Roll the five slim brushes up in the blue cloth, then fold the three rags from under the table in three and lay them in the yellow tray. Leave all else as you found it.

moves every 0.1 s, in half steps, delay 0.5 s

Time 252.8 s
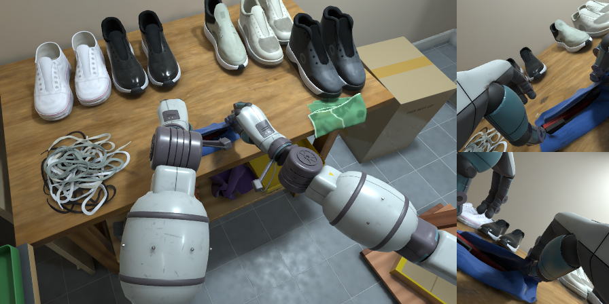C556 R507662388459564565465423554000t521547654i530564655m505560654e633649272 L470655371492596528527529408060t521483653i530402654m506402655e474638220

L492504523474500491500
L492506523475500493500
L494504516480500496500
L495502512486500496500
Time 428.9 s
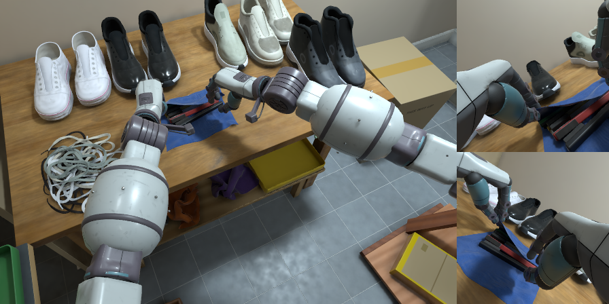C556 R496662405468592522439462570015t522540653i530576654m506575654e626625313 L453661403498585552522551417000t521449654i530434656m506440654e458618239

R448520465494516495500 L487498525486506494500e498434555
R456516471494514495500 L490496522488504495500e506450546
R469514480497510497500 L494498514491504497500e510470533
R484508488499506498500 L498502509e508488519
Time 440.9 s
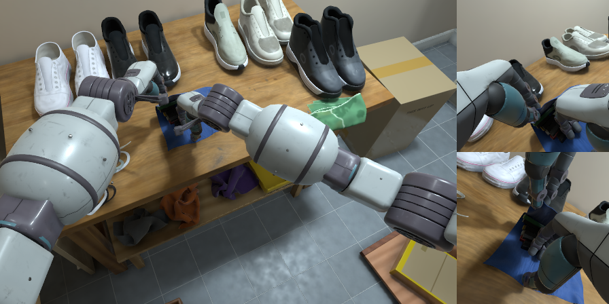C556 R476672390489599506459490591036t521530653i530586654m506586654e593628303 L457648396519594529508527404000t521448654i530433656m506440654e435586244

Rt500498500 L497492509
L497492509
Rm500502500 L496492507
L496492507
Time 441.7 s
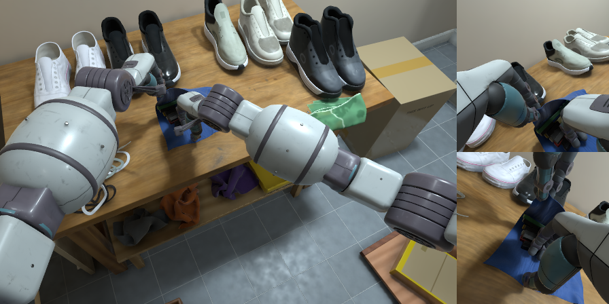C556 R476672390489599507459489591036t521530653i530586654m506586655e593628303 L456645400519594528508527404000t521448654i530433656m506440654e436584247

hold
hold
Ri500501500m500501500
hold
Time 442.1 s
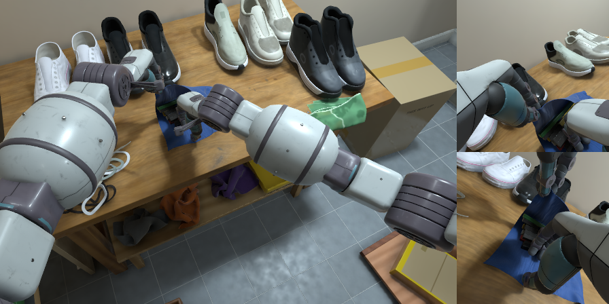C556 R476672390489599507459489591036t521530653i530586655m506587654e593628303 L455643401519594528508527404000t521448654i530433656m506440654e437583249

hold
hold
L500502500
Ri500501499
hold
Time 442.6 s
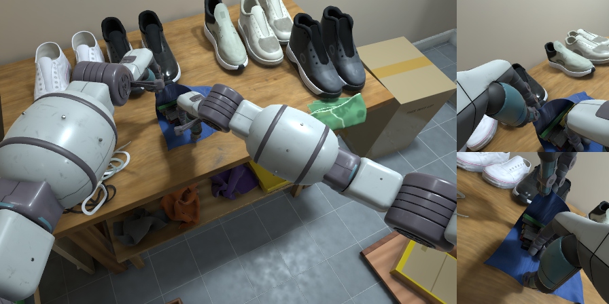C556 R476672390489599507459489591036t521530653i530586655m505586655e593628303 L455643401519594529508527404000t521448654i530433656m506440654e437583249

Rm501500500
hold
Ri500500501
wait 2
L502500499
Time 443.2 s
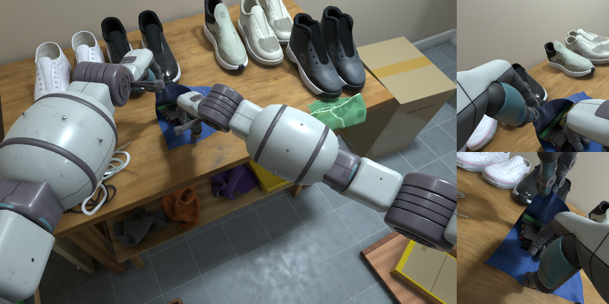C556 R476672390489599506459490591036t521530653i530586654m505586655e593628303 L455643401519594529508527404000t521448654i530433656m506440654e437583248

Rm499500500 L503498497
L505498494499502498500
L504496493
Rm500501500 L506496492501504498500
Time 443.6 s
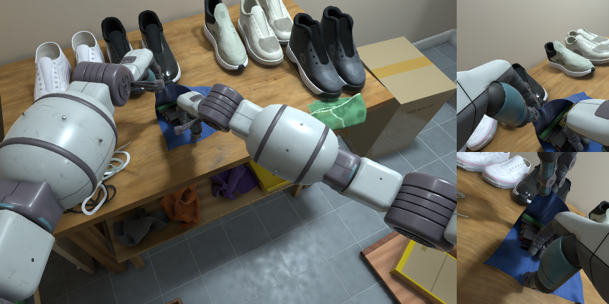C556 R476672390489599506459490591036t521530653i530586655m506586655e593628303 L455643401519594529508527404000t521448654i530433656m506440654e437583248

Ri500501500 L508496491
Rt499497500 L508498491499502498500
L508498491499502498500
L506500492499504498500
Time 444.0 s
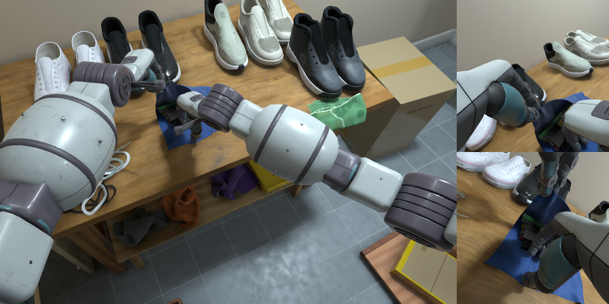C556 R476672390489599506459490591035t521530653i530586655m506586654e593628303 L456642400519594528507527404000t521448654i530433656m506440654e436583248

L506500492499504498500
Ri500502500 L506498492
L505500494499500498500
Rm500502501
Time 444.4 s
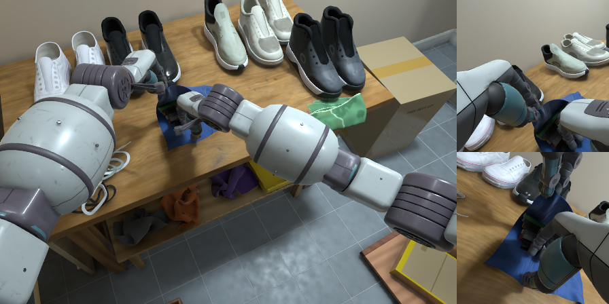C556 R476672390489599506459489591035t521530653i530585655m506586654e593628303 L458641398521594528506528404000t521448654i530433656m506440654e435583246

hold
Rt500497500
hold
Rt500498500
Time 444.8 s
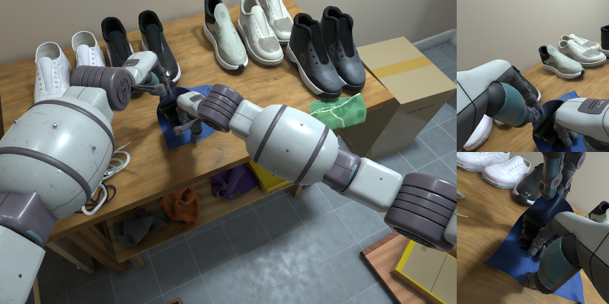C556 R476672390489599507459489591036t521530653i530586654m506586654e593628303 L459641396522593528505528404000t521448654i530433656m506440654e434584244

hold
Rm501502501
Rt500498501
hold
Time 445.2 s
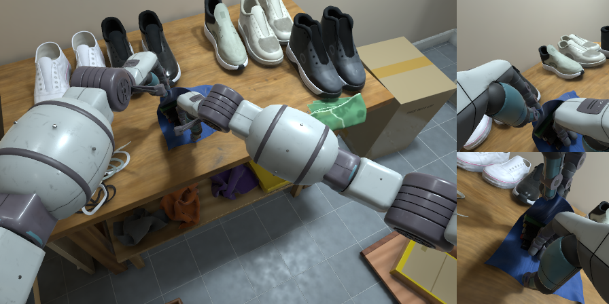C556 R476672390489599507459489591036t521530653i530586654m506586654e593628303 L459641396523593528505527404000t521448654i530433656m506440654e434584244

hold
hold
Ri500499500m499502500
hold
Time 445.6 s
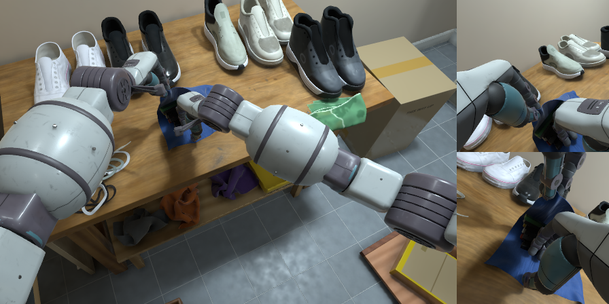C556 R476672390489599507459489591036t521530653i530586654m506586655e593628303 L459641396523593528505527404000t521448654i530433656m506440654e434584244

hold
hold
hold
Rm500501500 L498504501
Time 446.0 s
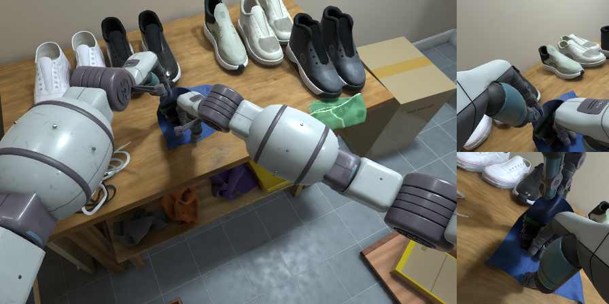C556 R476672390489599507459489591036t521530653i530587655m507586655e593628303 L459641396523593528505527404000t521448654i530433656m506440654e434584244

L497510503501498502500e501496502
Rm500501501 L493516504
L493518506501496502500
L493522506499496502500
L494520508499496504500
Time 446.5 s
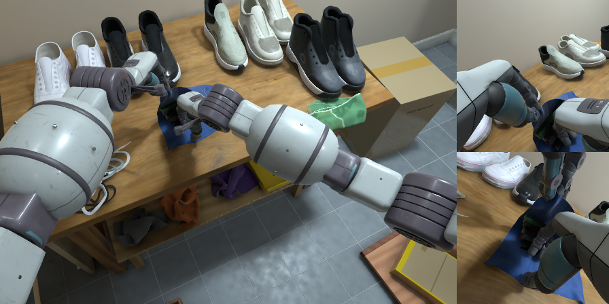C556 R476672390489599507459489591036t521530653i530586654m506587654e593628303 L459641396523593528505527404000t521448654i530433656m506440654e434584244

Rm501500500 L492518509
Rm500499500 L493520511501496502500
L491518513501496502500
L491516513
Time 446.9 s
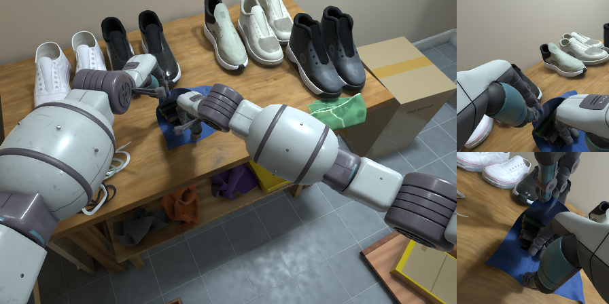C556 R476672390489599507459489591036t521530653i530586654m506587655e593627303 L458644397521594528506528404000t521448654i530433656m506440654e435584245

L489514514499496502500
L490516516
L490516516
L490514516501498502500
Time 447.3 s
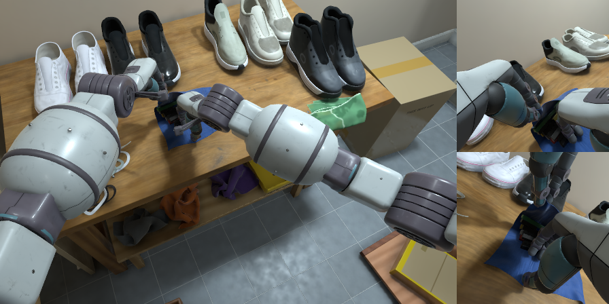C556 R476672390489599506459490591036t521530653i530586654m506587655e593627303 L456648399518594529509528404000t521448654i530433656m506440654e437586247

Rt500498500 L490512516501496502500
L493512517
L491512517
L491512517
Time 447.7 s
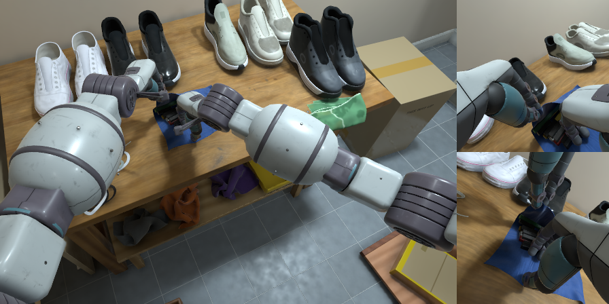C556 R476672390489599506459490591036t521530653i530586654m506586655e593627303 L455651402517594529510527404000t521448654i530433656m506440654e439586249

L491510517502498499500
L491510519
L489512518
L493510519501500502500
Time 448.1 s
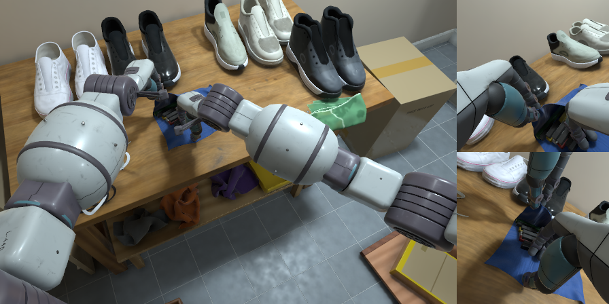C556 R476672390489599506459490591036t521530653i530586654m506586655e593627303 L453654405516594529511528405000t521448654i530433656m506440654e443587254

L491510517502498501500
Rt500499501 L491510517
L494510514
L495506512
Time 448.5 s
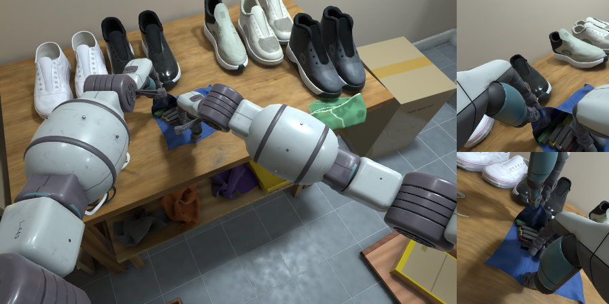C556 R476672390489599506459490591036t521530653i530586654m506586655e593627303 L451656408516594530512528405000t521448654i530433656m506440654e445588256

hold
hold
hold
R503496497
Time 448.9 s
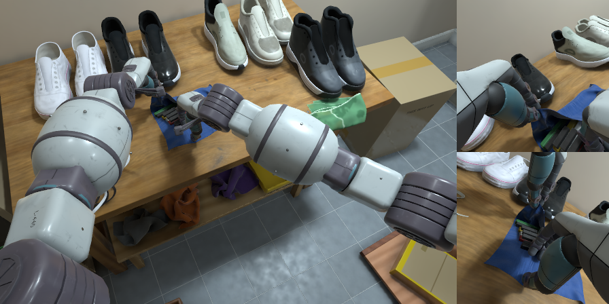C556 R476672390489599506459490591036t521530653i530586654m506586655e593627303 L449658412515594531513529405000t521448654i530433656m506440654e449589260

R505486496t500498500
R513478500507494504500t500499500
R520476504513490509500t500501499
R528484510519488513500e563516502 L501498496
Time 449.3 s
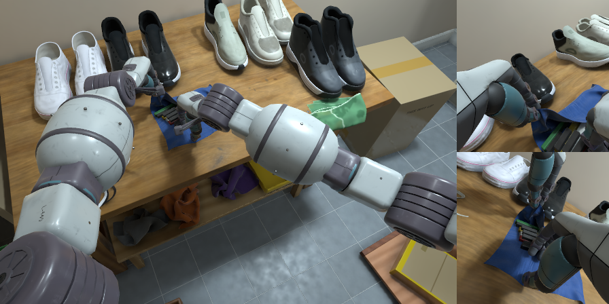C556 R476672390489599506459490591035t521530654i530586654m506586655e593627303 L449658414515594531513529405000t521448654i530433656m506440654e451589262

R529486519521486515500e568514503 L502496493e488490493
R529490521521486515500 L502492491501498502500e481488487
R527492521521486515500 L505490488499498502500
R528494523522486516500 L502488485499498502500
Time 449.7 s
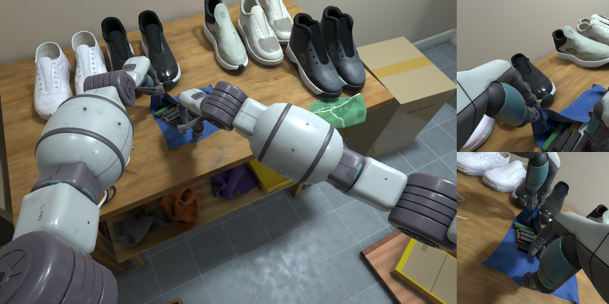C556 R478669390487599509457486589037t521529654i530586654m506586655e595628303 L448658414515594531513529405000t521448654i530433656m506440654e451589262

R528498525522488516500 L502484487500498500500
R527500527520490517500 L504488486500498500500
R524502526520490517500 L502488487
R519502521517492514500 L502490491
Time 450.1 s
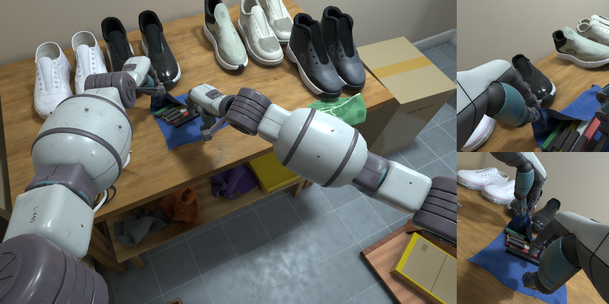C556 R483665394476595522451468581035t521530653i530586654m506586655e608632303 L449657412514594531514530405000t521448654i530433656m506440654e449587261

R512504513511494509500 L500492494
R507502508506496505500
hold
hold
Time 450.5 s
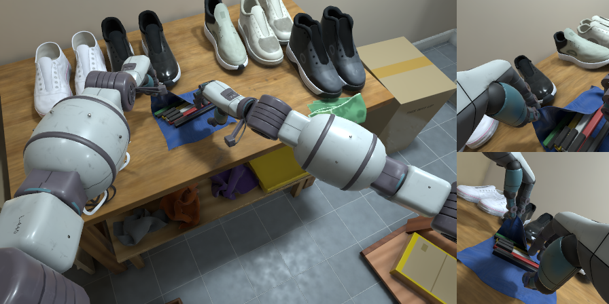C556 R489664400462585536449449569035t521530653i530586654m506586655e621634301 L449653409513594532515530406000t522448654i530433656m506440654e444586256

hold
hold
hold
L501500498
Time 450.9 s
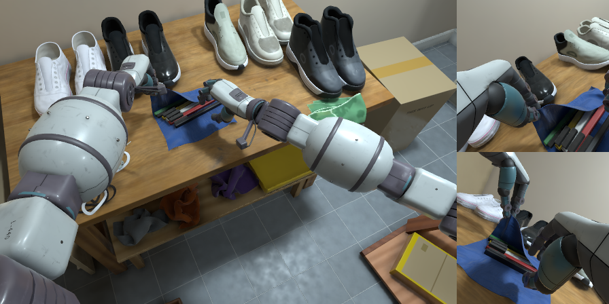C556 R491664402458582539449443564035t521530653i530586654m506586655e623635301 L449652408513594531515530406000t522448654i530433656m506440654e443586255

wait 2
L500500500
R500498500
R498498501502502501500t500498500i500502500m500502499
R490498503502506501500t500494500i500506500m500506499
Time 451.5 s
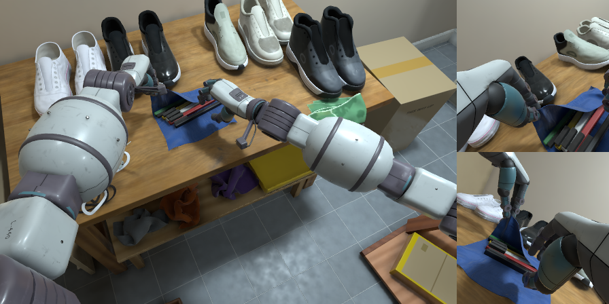C556 R491664402458582539449443564035t521530653i530586654m506586655e623635301 L450652408513594531515530406000t522448654i530433656m506440654e443586255

R480500502502510499500t500491500i500509500m500509500
R469496507504518499500t500492500i500508500m500508500
R463496509506524498500i500505500
R459498508506526498500m500502500
R459496510506526498500e399506449
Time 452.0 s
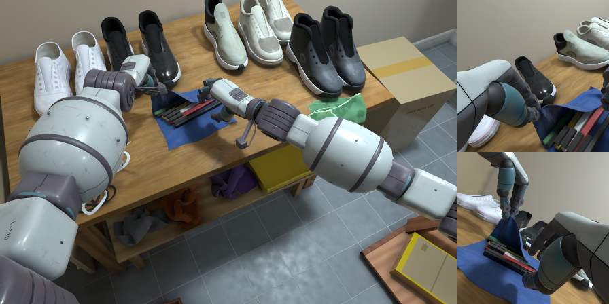C556 R490663402458581540450442564037t521529653i530587654m506587654e623635300 L450652408513594531515530406000t521448654i530433656m506440654e443586255

R459496510506526498500e408494465
R460498514506526498500e418484478
R461498516508524498500e427476495
R465498521510522497500e438470510
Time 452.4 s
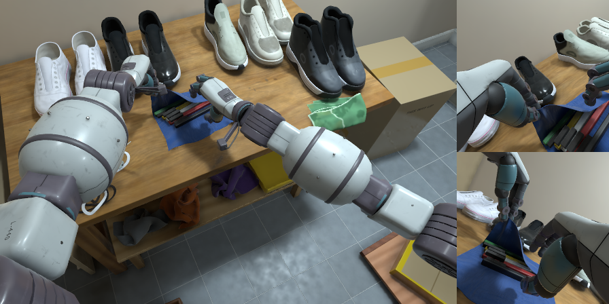C556 R483662405465580548460441570055t521520653i530596655m506596654e603640289 L449652408513594531515529406000t522448654i530433656m506440654e443586255

R468500524512522498500e449466524
R471500529512520498500e456460536
R476500532508512500500e469456545
R483498534e483458549
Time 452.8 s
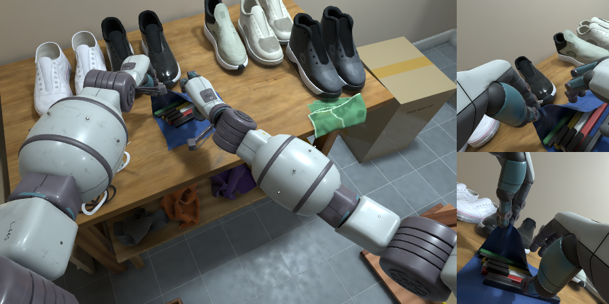C556 R476662408473579555471439574056t521520653i530596655m506596654e590638285 L450652408513594531515530406000t522448654i530433656m506440654e443586255

R490500528e491466540
R496504520e493478527
R497500511e498488513
hold
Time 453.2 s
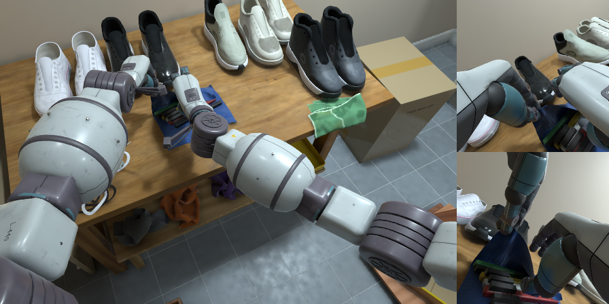C556 R470662414483575564481433572056t521520653i530596655m506596654e579631290 L450653408513594531515529406000t522448654i530433656m506440654e443586254

hold
hold
hold
hold
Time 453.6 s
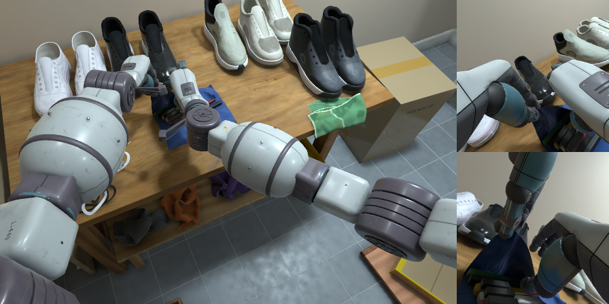C556 R468662420483574565482433572056t521520653i530596655m506596654e576623299 L450652408513594531515530406000t521448654i530433656m506440654e443586255

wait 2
R507502504500494500500t500501500i500499500m500499500
R514504506501486502500t500505500i500496500m500496500e541508519
R519506509499484502500t500508500i500492500m500492500e554508528
R521506508499484502500t500511500i500490500m500490500e554506526
R521506506499484502500t500510500i500489500m500489500
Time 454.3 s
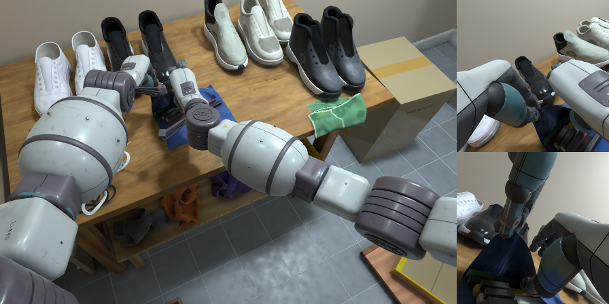C556 R468662420483574565482433572056t521520653i530596655m506596654e576623299 L450652408513594531515529406000t522448654i530433656m506440654e443586255

R521506506499482502500t500509500i500495500m500495500
R521506506499482502500t500502500i500495500m500495500
R523506506499484502500t500502500i500496500m500496500
R521506508499484502500t500499500i500499500m500499500
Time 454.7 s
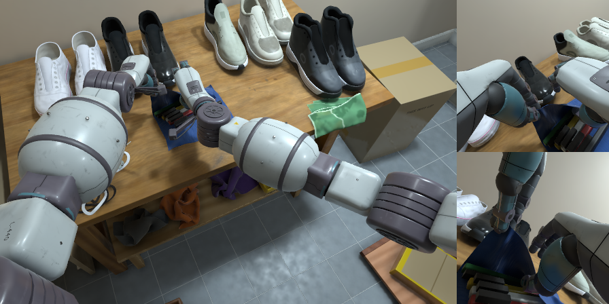C556 R471663421477574563476433570044t521526653i530590655m506590654e582624302 L450652408513594531515530406000t522448654i530433656m506440654e443586254

R521506508499484502500t500505499i500497499m500499499
R521504508499484502500t500501500i500499500m500499500
R521504506499484502500t500501500i500498500m500499500
R516502506499488502500t500505499i500496499m500498500
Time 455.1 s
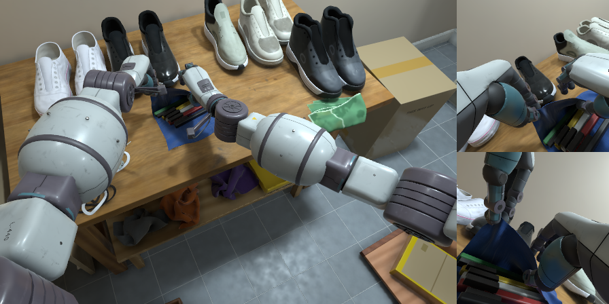C556 R475664422467574559468433567026t521534653i530581655m506581654e594626305 L449652408513594531515530406000t522448654i530433656m506440654e443586254

R511502503498492501500t500499500i500501500m500501500
Rt500503500i500498500m500499500
R502502499498498501500t500498501i500502501m500500501
R500502500
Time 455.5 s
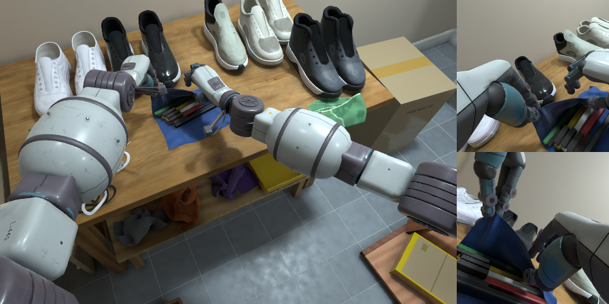C556 R479665423461574555462433564023t521536653i530579654m506580654e600626308 L450652408513594531515530406000t522448654i530433656m506440654e443586255

Ri500502500
hold
Rm500500499
hold
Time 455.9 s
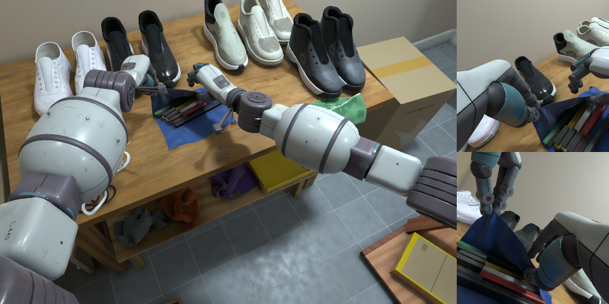C556 R480665423458574552459433562020t521538653i530577654m506579654e605625310 L450652408513594531515530406000t521448654i530433656m506440654e443586255

R498498501495500497500t500504500i500497500m500495500
R497500503484500490500t500505500i500496500e518446559
R498500507478500484500t500505500i500496500m500495500
R502504506478500484500t500505500i500496500m500494500
R502508499481498487500t500504500i500496500m500494500
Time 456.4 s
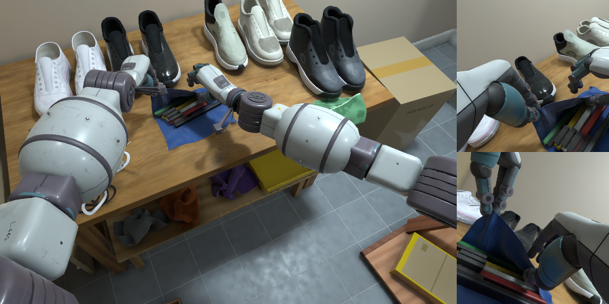C556 R480665423457574552459433562022t521537653i530579654m506579654e605625311 L450652408513594531515530406000t522448654i530433656m506440654e443586255

R502502499484500490500t500504500i500495500m500495500
R502496499489500493500t500504500i500495500m500494500
R503498497t500504500i500495500m500494500
Rt500505500i500495500m500494500
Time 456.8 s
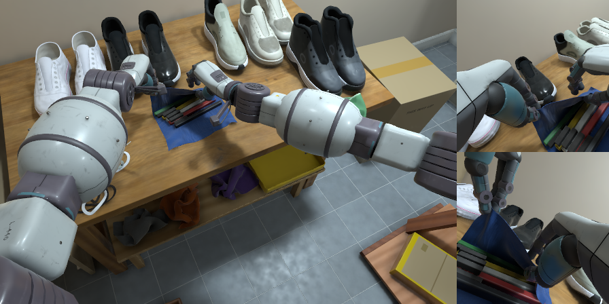C556 R480666424464583542454445570011t522542653i530575654m506573655e607613322 L450652408513594531515530406000t522448654i530433656m506440654e443586255

Rt500505500i500495500m500495499
Rt500505500i500495500
R499500498t500507500i500493499
Rt500508498i500494498m500497499
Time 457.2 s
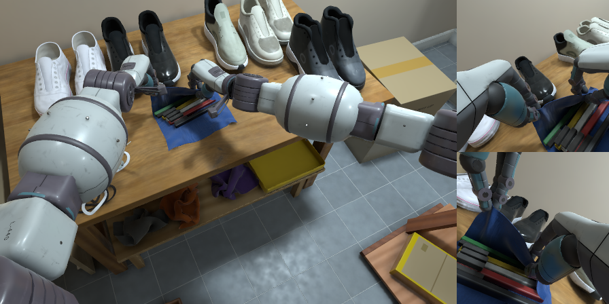C556 R481666423468588535452453574001t522547653i530569655m506566655e607608326 L449652408513594531515530406000t522448654i530433656m506440654e443586255

Rt501514495i499490496m501496498
Rt501520493i499487495m501494498
Rm501495498
hold
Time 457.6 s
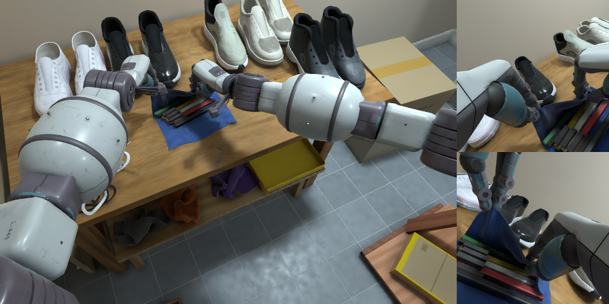C556 R481666423468588535451453574000t522549655i530566656m505562655e608608327 L450652408513594531515530406000t522448654i530433656m506440654e443586255

hold
R499496502498500499500
R499492504
R500486508495500497500
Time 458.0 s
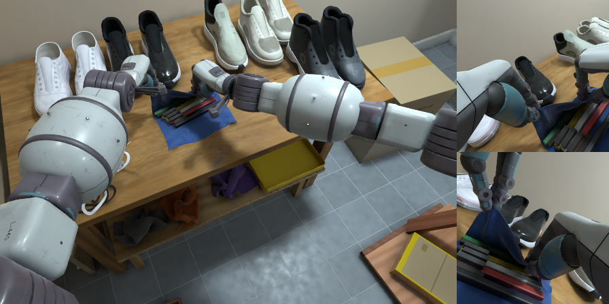C556 R481666423468588535451453574000t521547655i530563655m506560654e608608327 L450652408513594531515530406000t522448654i530433656m506440654e443586255

R502486508492500494500
R501480510492500494500
R498482509492500494500e494464523
R500488506493500496500e495470518
R499488504495500497500
hold
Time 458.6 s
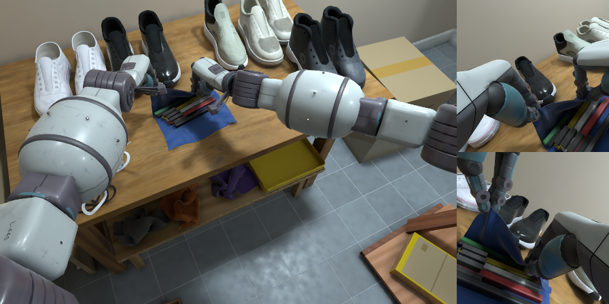C556 R481665423469589533451455575000t521548655i530563655m506560655e608606328 L450652408513594531515530406000t522448654i530433656m506440654e443586255

hold
hold
R499500502
hold
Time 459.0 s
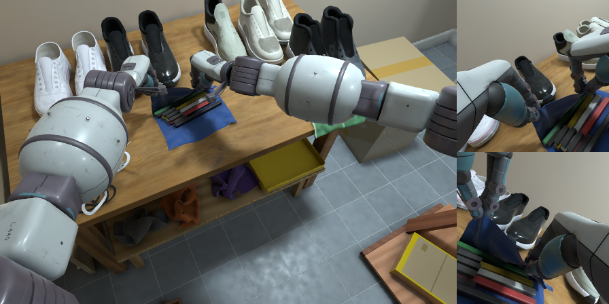C556 R481662425473592528449461577000t521548655i530563655m506560655e607599333 L450652408513594531515529406000t522448654i530433656m506440654e443586254

R500500500
hold
hold
hold
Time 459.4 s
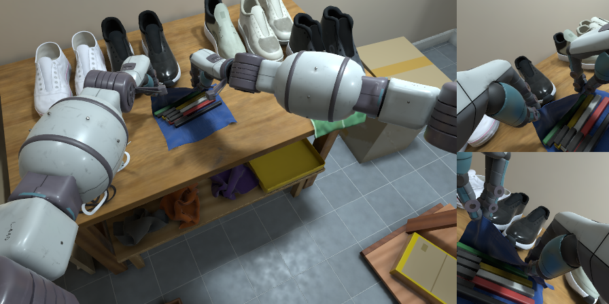C556 R481661425473592527449462577000t521548655i530563655m506560655e607598333 L450652408513594531515530406000t522448654i530433656m506440654e443586255

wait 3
R501500502501496502500 L497502505498498501500
R502502506504490505500 L495504510497494503500
R505504511505484509500 L494508516495492504500
R506506515506480513500 L494510521495490504500
R505506517506480515500 L492510521493488506500
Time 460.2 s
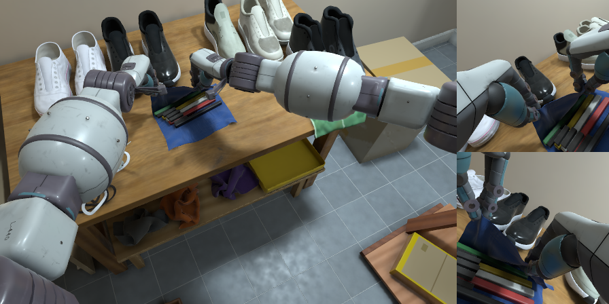C556 R481661425473592527449462577000t521548655i530563655m506560655e607598333 L450652408513594531515530406000t522448654i530433656m506440654e443586255

R504506513506480515500 L491512519493488506500
R504504513506480513500 L491514519493488506500
R505504515506480513500 L491514519493488504500
R505504515506480515500 L493514519493490504500
